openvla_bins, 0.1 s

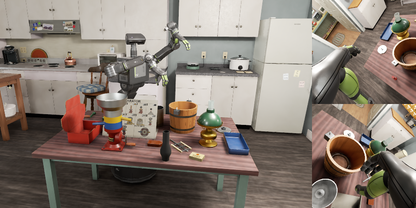R 40 -154 1779, -1 96 30, 94 11 -32, 37, tips 15 21 125, 21 73 126, 4 73 126, -13 73 122, -27 75 110. L 203 -461 1948, 0 95 30, -79 -18 58, 96, tips 15 29 113, 21 -122 114, 4 -122 115, -13 -123 111, -29 -119 91. Base. Camera 748, 1 -95 -30

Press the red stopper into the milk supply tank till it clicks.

140 129 141 128 127 128 99 128 128 128 128 128 128 128 128 128 128 128 128 128 128 128 128 128 128 128 128 128 255 128 128 128 128 128 128 128 128 128 128 128 128 128 128 128 128 128 128
